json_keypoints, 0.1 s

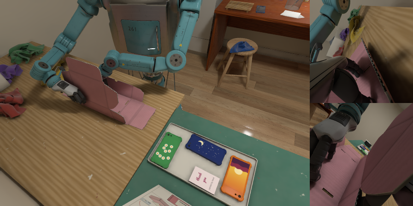R 513 -219 43, 7 25 -97, 28 92 26, 12, tips 17 27 107, 18 65 108, 6 43 74. L 406 -183 18, 30 -3 -95, 5 100 -2, 69, tips 15 -4 124, 21 -89 125, 4 -88 125. Base. Camera 979 289 664, -63 -19 -75, -22 97 -6
{"right": {"points": [504.9, -249.4, 158.7, 508.5, -233.9, 38.7, 517.3, -204.7, 46.9], "thumb": [17.2, 27.4, 107.4], "index": [17.5, 64.8, 107.6], "middle": [6.3, 43.0, 73.7]}, "left": {"points": [370.2, -179.0, 132.2, 408.8, -138.1, 17.2, 404.2, -227.2, 18.6], "thumb": [14.9, -4.2, 124.3], "index": [21.2, -89.1, 125.1], "middle": [4.1, -87.8, 125.0]}, "base": [0.0, 0.0, 0.000]}

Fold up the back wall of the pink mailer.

{"right": {"points": [520.3, -259.0, 158.9, 524.4, -242.3, 39.2, 532.5, -215.6, 46.7], "thumb": [17.2, 30.9, 106.4], "index": [17.4, 62.7, 107.5], "middle": [6.3, 43.2, 73.6]}, "left": {"points": [370.7, -175.6, 118.6, 407.9, -133.0, 3.8, 403.4, -221.8, 3.8], "thumb": [15.5, -5.4, 124.9], "index": [21.5, -89.5, 125.1], "middle": [4.1, -88.0, 125.0]}, "base": [-0.1, 0.1, 0.000]}
